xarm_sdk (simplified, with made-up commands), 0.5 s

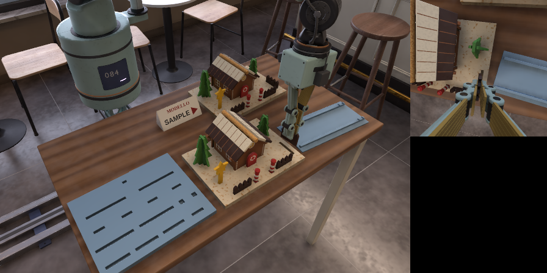R 877 260 89, 10 -13 -99, 0 99 -13, 6. Base. Camera 1289 -323 723, -59 40 -70, 57 82 -1
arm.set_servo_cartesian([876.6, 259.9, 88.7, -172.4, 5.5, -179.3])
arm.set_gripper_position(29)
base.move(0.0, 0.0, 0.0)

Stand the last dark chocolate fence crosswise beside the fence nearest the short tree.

arm.set_servo_cartesian([876.4, 260.5, 62.5, -173.1, 6.0, -179.7])
arm.set_gripper_position(2)
